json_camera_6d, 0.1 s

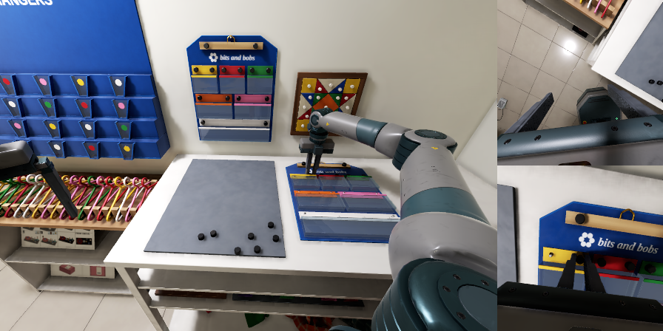R 277 37 893, 0 84 55, 100 2 -4, 18. L -447 121 406, 0 84 54, 82 -31 48, 128. Base. Head -35 33. Camera 1342, 0 -84 -55
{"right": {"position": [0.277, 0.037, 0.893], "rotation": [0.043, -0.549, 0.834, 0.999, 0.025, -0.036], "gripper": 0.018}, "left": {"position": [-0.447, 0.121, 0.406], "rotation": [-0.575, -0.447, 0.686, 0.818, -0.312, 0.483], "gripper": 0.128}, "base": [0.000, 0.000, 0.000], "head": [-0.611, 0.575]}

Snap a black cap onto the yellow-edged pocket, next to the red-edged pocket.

{"right": {"position": [0.277, 0.035, 0.892], "rotation": [0.043, -0.548, 0.835, 0.999, 0.025, -0.036], "gripper": 0.029}, "left": {"position": [-0.447, 0.121, 0.406], "rotation": [-0.575, -0.445, 0.686, 0.818, -0.313, 0.482], "gripper": 0.128}, "base": [0.000, 0.000, 0.000], "head": [-0.609, 0.576]}
